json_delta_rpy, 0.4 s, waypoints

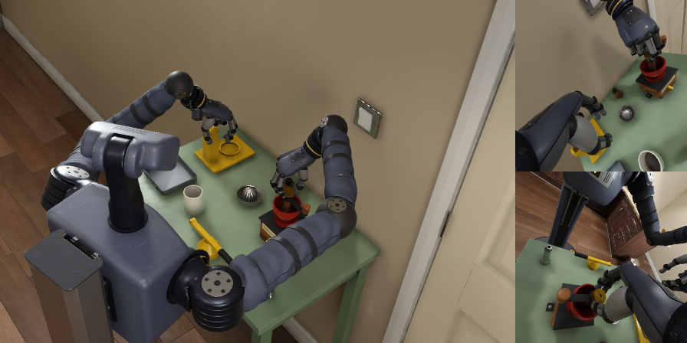R 559 -62 203, 1 1 -100, -79 61 0, 20, tips 16 29 124, 24 64 125, 6 65 125, -10 43 56, -22 42 51. L 548 186 257, 0 0 -100, -85 52 0, 35, tips 15 -22 124, 24 -72 125, 6 -72 125, -10 -40 66, -21 -39 59. Base. Camera -521 -722 1449, 59 42 -68, 62 -78 5

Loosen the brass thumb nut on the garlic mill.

{"right": {"position": {"x": 0.5, "y": 2.7, "z": -0.8}, "rotation": {"roll": -0.6, "pitch": 0.5, "yaw": 6.5}, "grip": 0.26, "thumb": {"thumb_x": 0.4, "thumb_y": -3.4, "thumb_z": 0.1}, "index": {"index_x": 0.2, "index_y": 3.0, "index_z": 0.2}, "middle": {"middle_x": 0.2, "middle_y": 2.7, "middle_z": 0.1}, "ring": {"ring_x": -0.2, "ring_y": 0.3, "ring_z": -0.2}, "little": {"little_x": 0.7, "little_y": -0.8, "little_z": 0.6}}, "left": {"position": {"x": 0.5, "y": 0.9, "z": -0.5}, "rotation": {"roll": -0.1, "pitch": 0.1, "yaw": 0.0}, "thumb": {"thumb_x": 0.1, "thumb_y": -0.7, "thumb_z": 0.1}, "index": {"index_x": 0.0, "index_y": -0.1, "index_z": 0.0}, "middle": {"middle_x": 0.0, "middle_y": -0.1, "middle_z": 0.0}, "ring": {"ring_x": -0.1, "ring_y": -0.1, "ring_z": -0.7}, "little": {"little_x": 0.4, "little_y": 0.0, "little_z": 0.1}}}
